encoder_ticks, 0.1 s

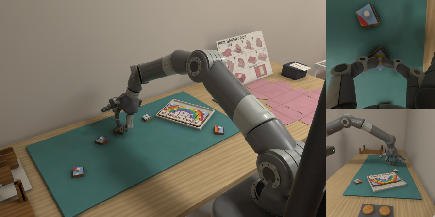R joints 8 62 15 58 -8 61 -21, 825 86 35, 16 34 -93, 99 -7 14, 5, tips 0 -16 159, 30 125 157, 0 12 161, -30 125 157. Torso joints 770. Base. Camera -216 596 806, 70 -51 -51, -59 -81 0
2137,2753,2217,2706,1961,2745,1812,5,0,-16,159,30,125,157,0,12,161,-30,125,157,770,0,0,2048

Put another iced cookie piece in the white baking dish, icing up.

2137,2754,2217,2707,1961,2744,1813,0,0,-14,157,30,123,159,0,8,158,-30,123,159,770,0,0,2048
